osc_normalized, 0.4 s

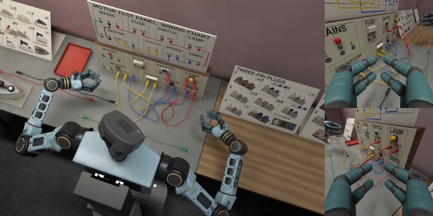R 400 -285 212, 55 78 -29, 82 -57 0, 22, tips 19 -19 131, 19 19 131, -19 20 131, -19 -19 131. L 412 280 209, 55 -78 -29, -82 -58 0, 11, tips 19 16 130, 19 -12 129, -19 -13 129, -19 12 128. Base. Camera -224 -241 1682, 37 10 -92, 32 -95 2

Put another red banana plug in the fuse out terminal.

[0.000, 0.000, 0.000, 0.000, 0.000, 0.000, 0.61, 0.000, 0.000, 0.000, 0.000, 0.000, 0.000, 0.000, 0.000, 0.000, 0.000, 0.000, 0.000, -0.034, 0.021, 0.006, 0.000, 0.000, 0.000, 0.59, 0.000, 0.000, 0.000, 0.000, 0.000, 0.000, 0.000, 0.000, 0.000, 0.000, 0.000, 0.000, 0.000, 0.000, 0.000]
